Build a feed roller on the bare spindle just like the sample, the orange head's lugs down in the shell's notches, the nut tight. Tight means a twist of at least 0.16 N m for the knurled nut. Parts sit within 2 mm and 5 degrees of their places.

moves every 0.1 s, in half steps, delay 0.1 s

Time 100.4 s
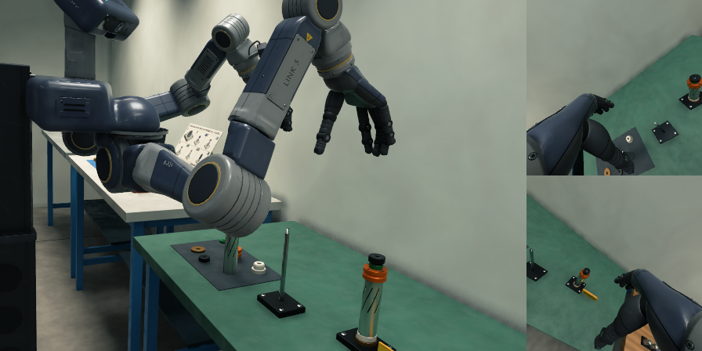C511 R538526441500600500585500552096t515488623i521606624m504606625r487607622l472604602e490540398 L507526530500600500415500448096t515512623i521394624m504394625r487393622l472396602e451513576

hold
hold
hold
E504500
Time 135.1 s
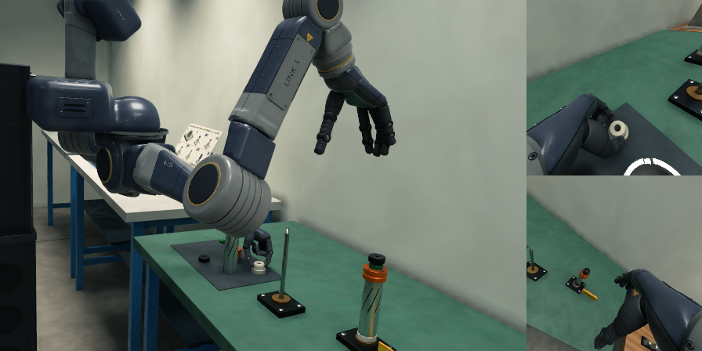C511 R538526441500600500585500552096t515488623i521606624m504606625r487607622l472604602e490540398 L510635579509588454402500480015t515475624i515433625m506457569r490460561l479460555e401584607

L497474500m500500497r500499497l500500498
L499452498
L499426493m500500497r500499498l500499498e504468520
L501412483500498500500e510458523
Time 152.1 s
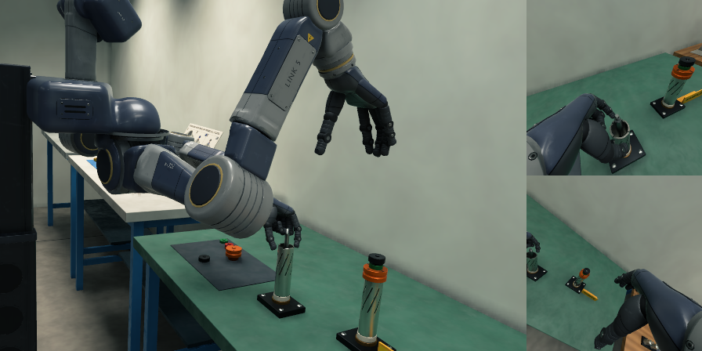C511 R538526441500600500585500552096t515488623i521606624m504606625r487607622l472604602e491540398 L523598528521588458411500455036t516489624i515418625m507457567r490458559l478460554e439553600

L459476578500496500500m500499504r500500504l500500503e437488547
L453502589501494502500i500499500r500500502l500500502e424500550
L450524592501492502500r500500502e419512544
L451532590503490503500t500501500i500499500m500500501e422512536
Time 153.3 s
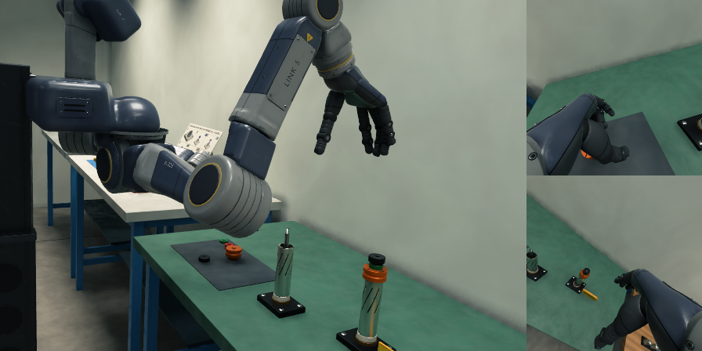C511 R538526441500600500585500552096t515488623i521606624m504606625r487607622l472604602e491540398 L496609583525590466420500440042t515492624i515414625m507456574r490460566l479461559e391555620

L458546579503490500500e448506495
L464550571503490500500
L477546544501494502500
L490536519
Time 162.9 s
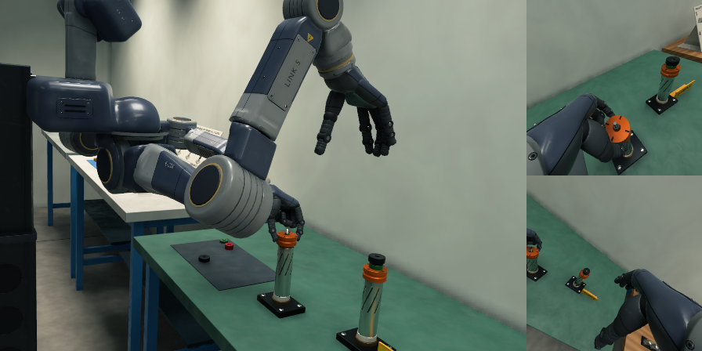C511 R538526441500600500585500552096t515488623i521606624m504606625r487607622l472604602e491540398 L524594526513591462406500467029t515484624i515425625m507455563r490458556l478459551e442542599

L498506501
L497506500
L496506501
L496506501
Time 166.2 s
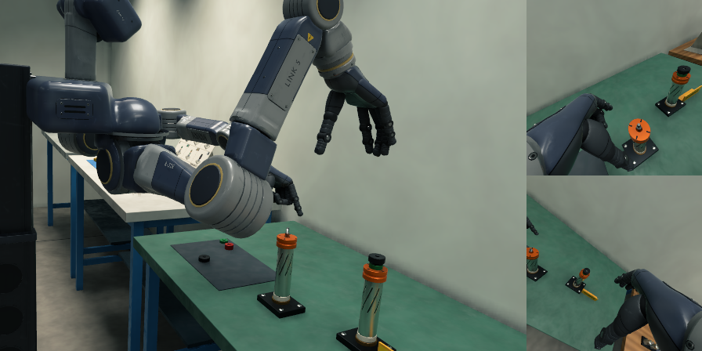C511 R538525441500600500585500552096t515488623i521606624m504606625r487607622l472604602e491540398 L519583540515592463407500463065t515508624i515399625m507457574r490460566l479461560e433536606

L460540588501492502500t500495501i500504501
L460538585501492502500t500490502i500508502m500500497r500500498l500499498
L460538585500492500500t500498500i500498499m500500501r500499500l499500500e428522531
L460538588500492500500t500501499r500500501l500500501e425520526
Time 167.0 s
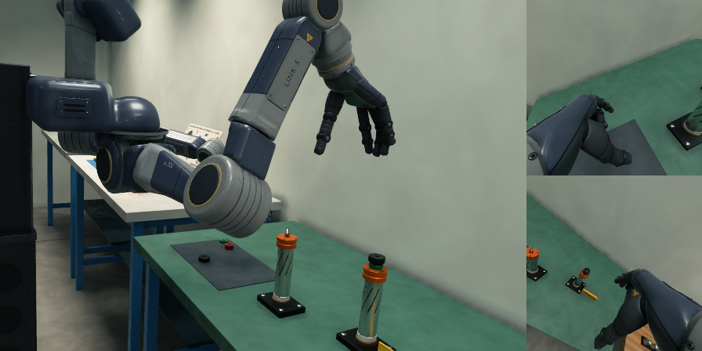C511 R538526441500600500585500552096t515488623i521606624m504606625r487607622l472604602e491540398 L503600579518592466412500452055t515501625i515406626m507457575r490460566l479461560e401545620

L460538588500490500500t500496499i500505498e439514503
L462538587503492500500t500495496i500506495e445512501
L462538587503492500500t500495495i500505493e451512498
L460540588500492500500t500495493i500504492e456514496
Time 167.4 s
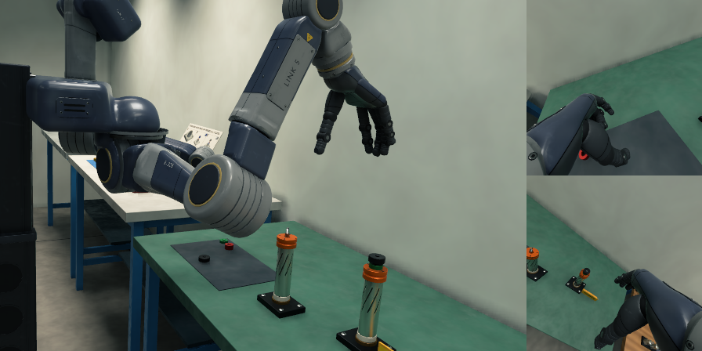C511 R538525441500600500585500552096t515488623i521606624m504606625r487607622l472604602e491540398 L495609598521592468416500446045t516495622i515413622m507457575r490460566l479461560e388548620

L460538588500492500500t500497495i500503494e461514495
L460538588501490502500t500495491i500504493e464512495
L462538587501490502500t500495498i500503500m500500499l500500499e471516494
L462540587502490499500t500491498i501508499m500500497r500500497l500500498e475522493
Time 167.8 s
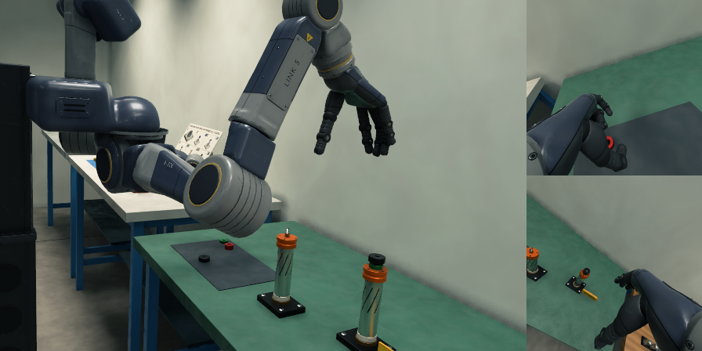C511 R538526441500600500585500552096t515488623i521606624m504606625r487607622l472604602e491540398 L487618617522593469420499441036t516489613i515419613m507457575r490460566l479461560e378551619

L463542585502490499500t500496495i500503496m499500500r499500500l501500500e479528492
L463548580501492502500t500497498i500503498m499500500r500500499l501500500e488532492
L468552573501492502500t500503497i500498496m500500501r500500502l500500501
L478550554t500500496i500501497
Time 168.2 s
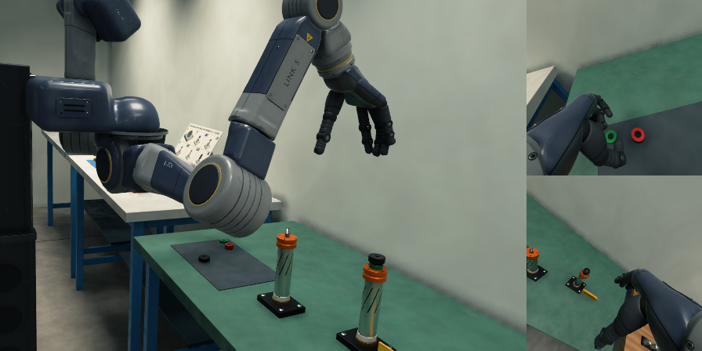C511 R538526441500600500585500552096t515488623i521606624m504606625r487607622l472604602e491540398 L479627636524593471424500436029t516483611i516423611m506457574r490460565l479461559e373557618

L491538526r500500501
L498522507t500498497i500502499
L499508498t501496499i501504499r500500499
L499502498t500499500i500501500r500499500
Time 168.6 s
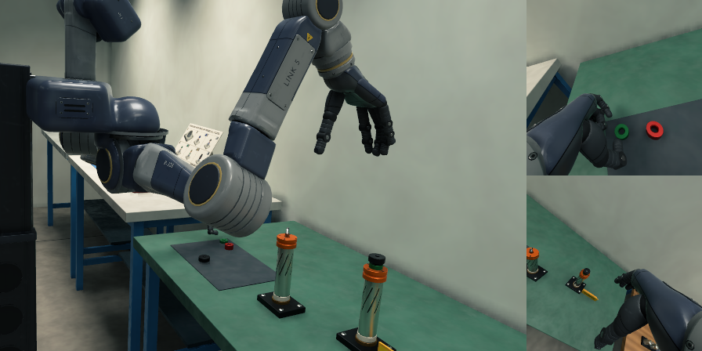C511 R538525441500600500585500552096t515488623i521606624m504606625r487607622l472604602e491540398 L478635641524593472424500434027t516483606i516424608m506457574r490460566l479461560e374564616

Lr500499500
Lt500501500r500500501
L499498498i500499500
L500500497
L503510492
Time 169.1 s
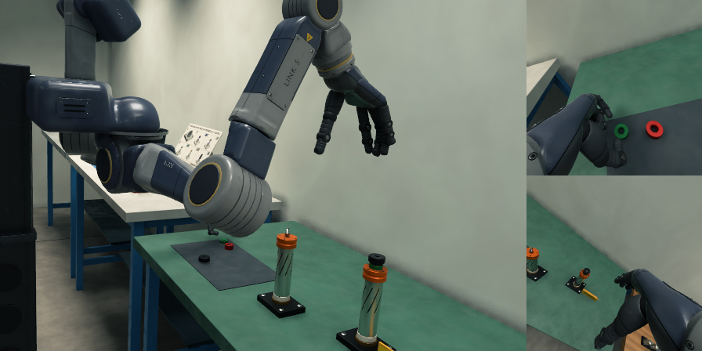C511 R538526441500600500585500552096t515488623i521606624m504606625r487607622l472604602e491540398 L478635641524593472425500434026t516482606i516425608m506457574r490460567l479461560e374564616

L508522488
L506526489r500500499e513510499
L502524493e510508499
L499514496
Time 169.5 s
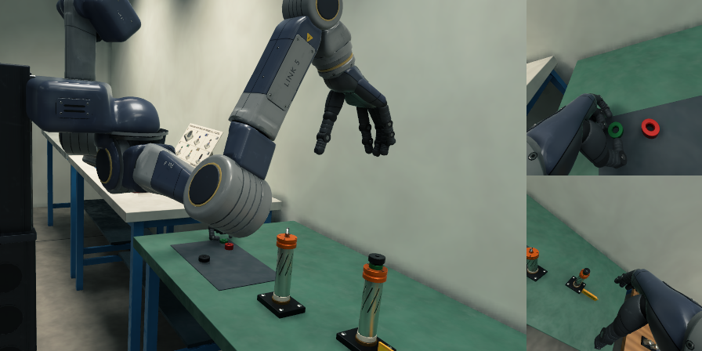C511 R538526441500600500585500552096t515488623i521606624m504606625r487607622l472604602e491540398 L479640639524593472425500434026t516482606i516425608m506457574r490460566l479461560e376566616

L499504498
hold
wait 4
L500498500
hold
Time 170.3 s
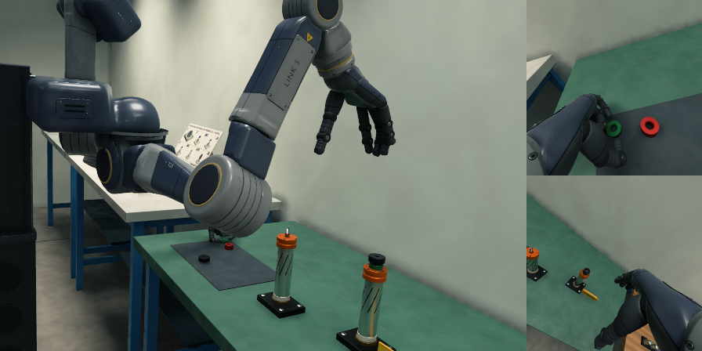C511 R538526441500600500585500552096t515488623i521606624m504606625r487607622l472604602e491540398 L480641639524593472425500434026t516482606i516425608m506457574r490460566l479461560e376567616

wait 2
Lt500496500i500505500
hold
Li501505500
Lt501498500i501505500
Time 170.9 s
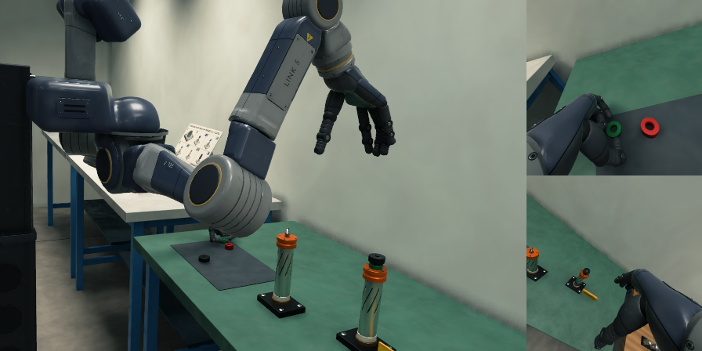C511 R538526441500600500585500552096t515488623i521606624m504606625r487607622l472604602e491540398 L480641639524593472425500434022t516479606i517428608m506457574r490460566l479461560e376567616

Li501505500
Lt500502500i500505500
Lt499504500i500505500
Li500505500
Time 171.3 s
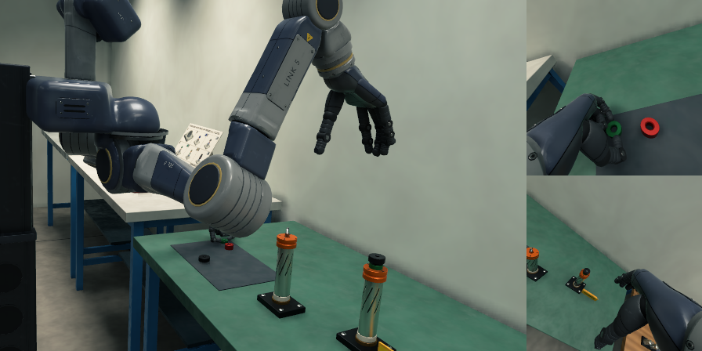C511 R538526441500600500585500552096t515488623i521606624m504606625r487607622l472604602e491540398 L480641639524593472425500434017t517477606i518434608m506457574r490460566l479461560e376567616

Li501505500
Li501505500
Li501505500
Lt500499500i500501499
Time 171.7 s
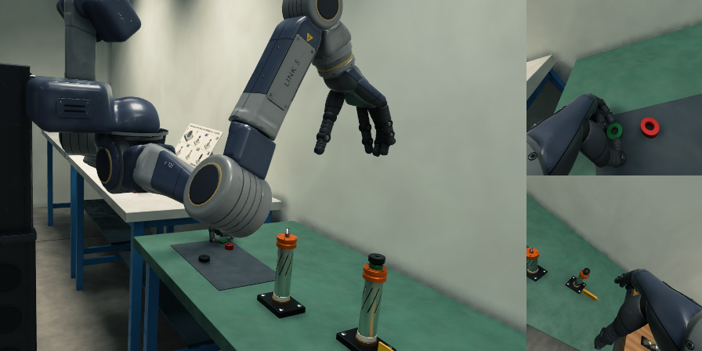C511 R538526441500600500585500552096t515488623i521606624m504606625r487607622l472604602e491540398 L480641639524593472425500434018t516481606i518440608m506457574r490460566l479461560e376567616

Lt500495499i500503497m500500499r500500499l500500499
Lt501490498i501507496m500500497r500500497l501500497
L499500498t501489497i502510495
Li502512494m500500497r500500497l501499497
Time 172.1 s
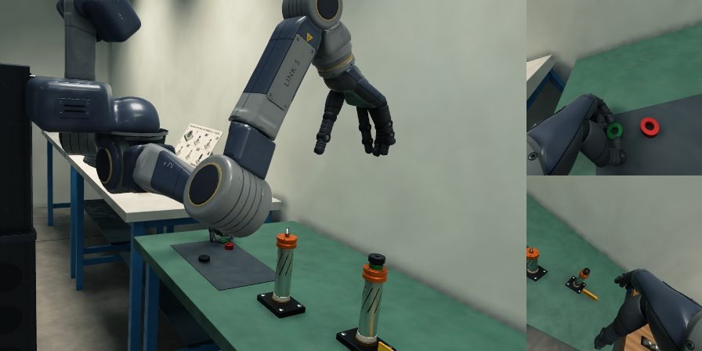C511 R538526441500600500585500552096t515488623i521606624m504606625r487607622l472604602e491540398 L480641639524593472425500434016t517479607i518439608m506457573r490460565l479461558e376567616

Lm500500497r500500497l501500498
Lt498495496i502511494m500500497l500500498
L499502498t498493495i503512493m500500497r500500497l500500498
L499500498i503513493m500500497l500500498
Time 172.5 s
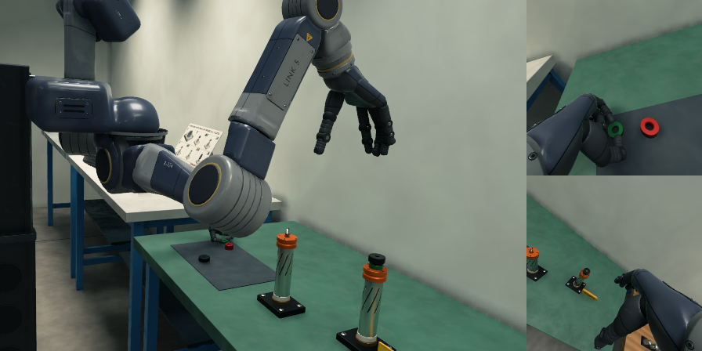C511 R538526441500600500585500552096t515488623i521606624m504606625r487607622l472604602e491540398 L480641639524593472425500434015t518477608i518438609m506457569r490460561l479461555e376567616

L499490498m500500497r500499497l500499498
L499474496t497497497i500510495m500500497l500499498
L507452481t498500497i500508496r500499498
L516434457m500499498r500499498l500499499e498450513
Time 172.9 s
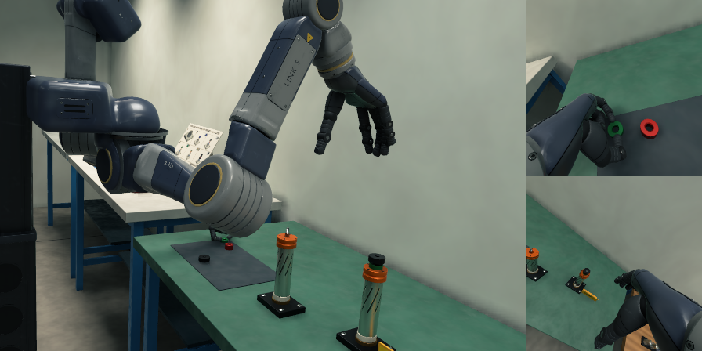C511 R538526441500600500585500552096t515488623i521606624m504606625r487607622l472604602e491540398 L480638639524593472425500434014t517476608i519437609m507457565r490459558l479460552e376565616

L524432434499502498500l500499499e508444515
L531438420500504500500i501508496m500499499r499499499e515460511
L533448413500506500500t499496498i501509496r499498499e522478507
L534452412499506498500t499495498i501510495e527484506
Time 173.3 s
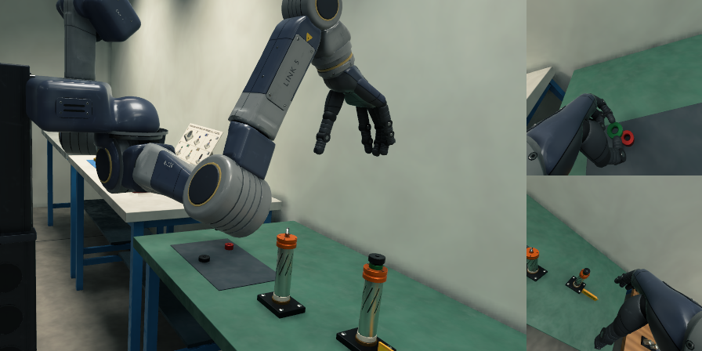C511 R538526441500600500585500552096t515488623i521606624m504606625r487607622l472604602e491540398 L485625626524593472424500435016t516478607i518439609m506455563r490458556l478459551e377555619

L534454412t499494497i502511494e532486506
L533454410500504500500t500493496
L534454409500506500500t500492496i503513493
L534456409500506500500e555492502
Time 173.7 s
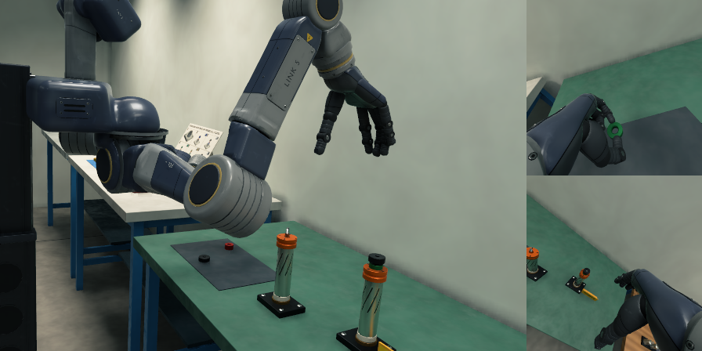C511 R538526441500600500585500552096t515488623i521606624m504606625r487607622l472604602e491540398 L492615607523593471422500438016t517477608i518438609m506455563r490457556l478458551e383552620

L533456410500506500500t499493495e559486501
L534456412t499495496i501511494e565486499
L534456412497504500500t499494495i501513493e570486495
L533454410498506501500e576484489
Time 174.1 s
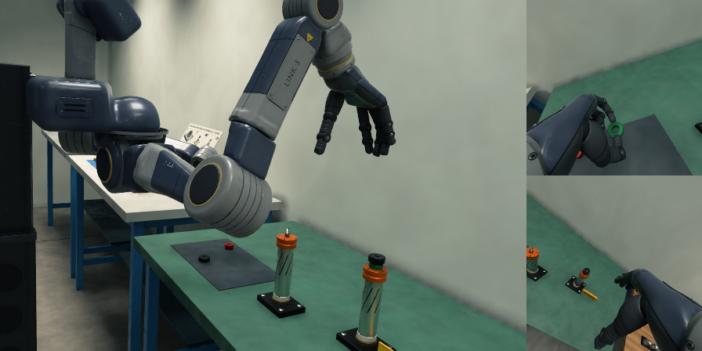C511 R538526441500600500585500552096t515488623i521606624m504606625r487607622l472604602e491540398 L500605587522593470419501441015t517476608i520438609m506455563r490457556l478458551e395550620

L533454410500506500500e578482485
L533456410e581480480
L534456412500504500500e580480476
L534456412500506500500e581474469
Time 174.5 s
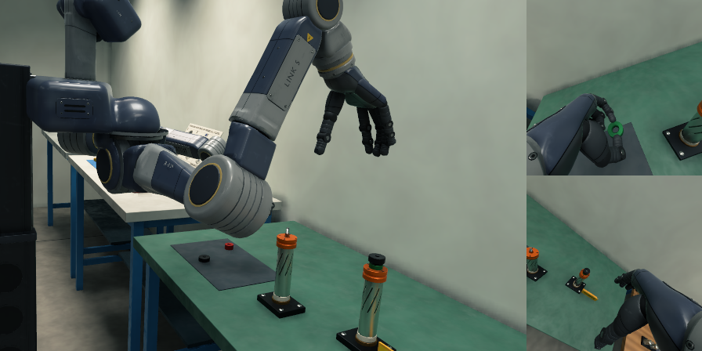C511 R538526441500600500585500552096t515488623i521606624m504606625r487607622l472604602e491540398 L508596567521593469417500444015t517476608i520438609m506455563r490457556l478458551e412546617

L533456410500506500500e578474464
L532460409e580478454
L533468410499504498500e577486448
L533480410e573492444
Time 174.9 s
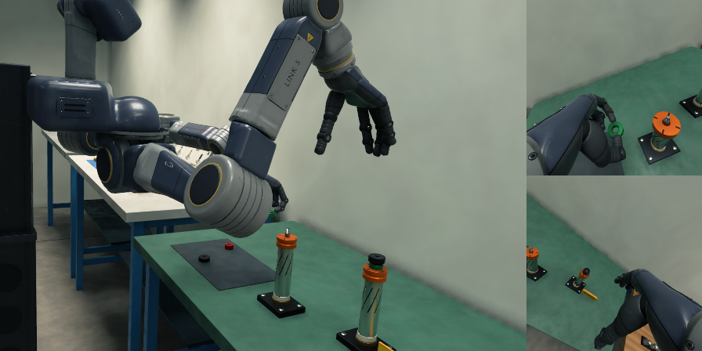C511 R538526441500600500585500552096t515488623i521606624m504606625r487607622l472604602e491540398 L515587547519593468415500447015t517476608i520437610m506455563r490457556l478458551e430540608

L528488425e562490446
L518498450
L509498474
hold
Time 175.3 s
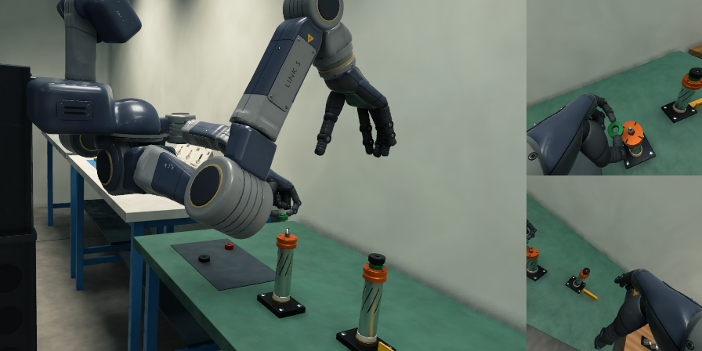C511 R538526440500600500585500552096t515488623i521606624m504606625r487607622l472604602e491540398 L522584531519593468415500448015t517476608i520437610m506455563r490457556l478458551e442539598

L497500500
hold
hold
L497498500
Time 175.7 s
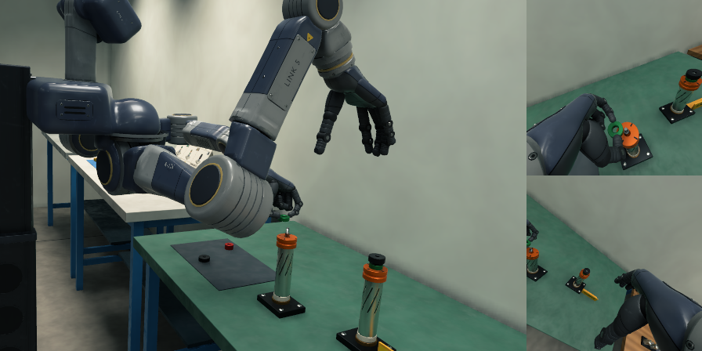C511 R538526441500600500585500552096t515488623i521606624m504606625r487607622l472604602e491540398 L522584530520593468415500448015t517476608i520437610m506455563r490457556l478458551e443539597

hold
L496498501
hold
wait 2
L505502490
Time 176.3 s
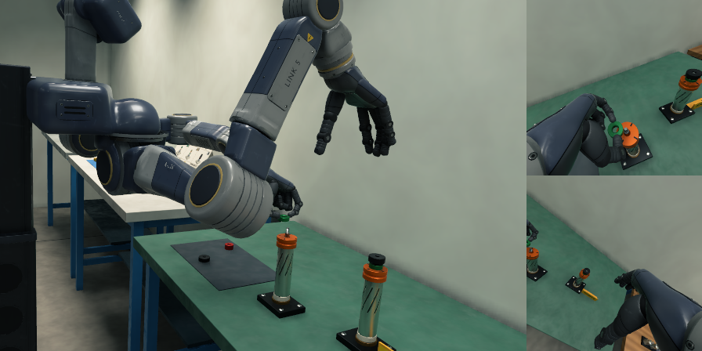C511 R538526441500600500585500552096t515488623i521606624m504606625r487607622l472604602e491540398 L522584530520593468415500448015t517476608i520437610m506455563r490457556l478458551e443539597

L514508483
L514516483
L508520488
L500520494502500499500
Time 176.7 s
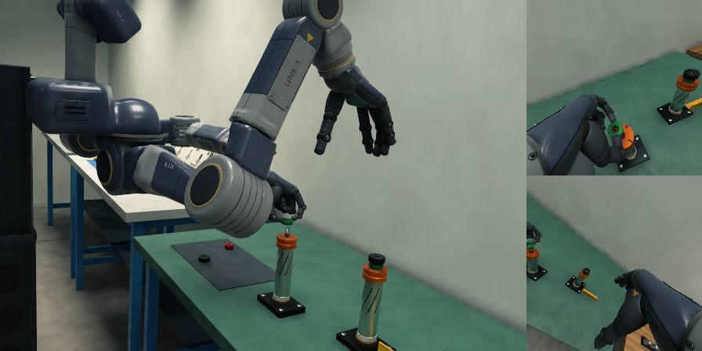C511 R538526441500600500585500552096t515488623i521606624m504606625r487607622l472604602e491540398 L525586527519593468415500448015t517476608i520437610m506455563r490457556l478458551e446540594

L497518500
L497516500
L497518500e503502500
L497518500e500504500
